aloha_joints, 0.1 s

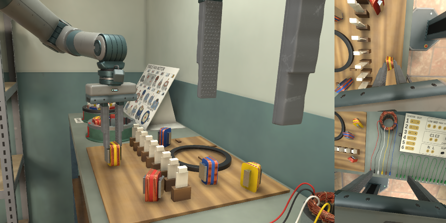R joints 81 51 -78 130 -92 97 -102, 467 -234 285, 0 0 -100, 0 -100 0, 128. L joints 51 55 -80 128 59 -86 -7, 418 257 79, 0 -1 -100, -98 -18 0, 24. Torso joints 832. Base. Camera 286 -477 331, 36 91 -21, 93 -37 3
[0.895, 0.952, -1.404, 2.238, 1.024, -1.496, -0.121, 0.19, 1.406, 0.898, -1.366, 2.265, -1.603, 1.690, -1.786, 1.00, 0.832, 0.000, 0.000, 0.000]

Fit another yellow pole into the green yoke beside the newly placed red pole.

[0.952, 1.005, -1.360, 2.275, 1.115, -1.531, -0.137, 0.00, 1.406, 0.898, -1.366, 2.267, -1.603, 1.691, -1.785, 1.00, 0.832, 0.000, 0.000, 0.000]
